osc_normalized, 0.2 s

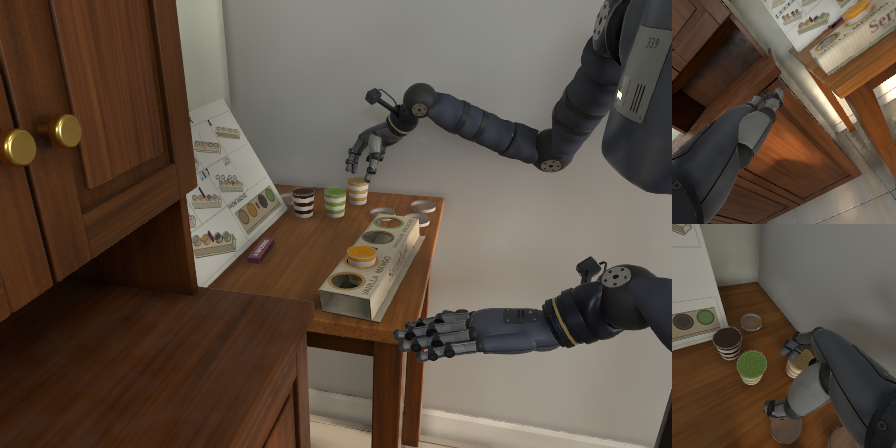R 547 -401 905, 32 23 -92, 56 -83 -1, 68, tips 15 5 124, 23 88 125, 6 88 125, -10 40 66, -21 40 59. L 319 199 828, 31 -3 -95, -95 11 -31, 31, tips 55 -104 74, 27 -144 97, 4 -155 100, -18 -145 97, -40 -123 85. Base. Camera 393 803 1302, 16 -90 -40, -99 -17 -1

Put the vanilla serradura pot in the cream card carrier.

[0.038, -0.246, 0.004, -0.014, 0.016, -0.121, -0.41, 0.000, 0.000, 0.000, 0.000, 0.000, 0.000, 0.000, 0.000, 0.000, 0.000, 0.000, 0.000, 0.000, 0.000, 0.000, 0.000, 0.000, 0.000, 0.000, 0.000, 0.000, 0.35, 0.000, 0.000, 0.000, 0.000, 0.000, 0.000, 0.000, 0.000, 0.000, 0.000, 0.000, 0.000, 0.000, 0.000, 0.000, 0.000, 0.000, 0.000]
